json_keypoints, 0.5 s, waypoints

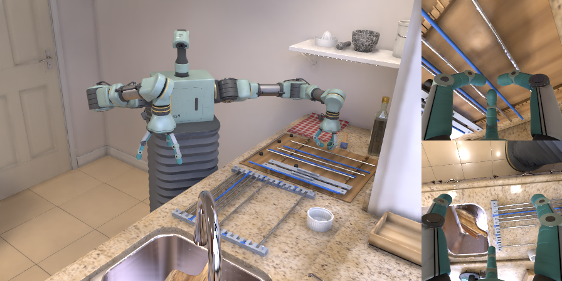R 548 -176 491, 0 0 -100, -5 100 0, 142, tips 0 -82 147, 71 41 147, -71 41 147. L 315 627 318, 0 -2 -100, -51 86 -1, 23, tips 0 19 133, 17 -9 132, -17 -10 132. Base. Camera 1805 -366 1128, -87 25 -42, 27 96 2
{"right": {"points": [547.7, -176.2, 611.4, 551.9, -256.6, 491.0, 543.7, -94.7, 491.8], "thumb": [0.0, -81.8, 146.7], "index": [70.7, 40.8, 146.7], "middle": [-70.7, 40.8, 146.7]}, "left": {"points": [315.0, 629.4, 437.6, 303.9, 645.6, 317.3, 325.8, 608.9, 317.9], "thumb": [0.0, 19.2, 132.8], "index": [16.6, -9.3, 132.2], "middle": [-17.2, -9.9, 132.3]}, "base": [0.0, 0.0, 0.000]}

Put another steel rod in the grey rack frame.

{"right": {"points": [547.9, -176.0, 611.3, 552.0, -256.5, 491.0, 543.8, -94.6, 491.7]}, "left": {"points": [292.4, 668.1, 400.9, 279.4, 685.3, 280.9, 305.5, 651.4, 280.8], "thumb": [0.0, 19.5, 132.9], "index": [16.2, -9.9, 132.6], "middle": [-17.8, -10.0, 132.5]}, "base": [0.0, 0.2, 0.000]}
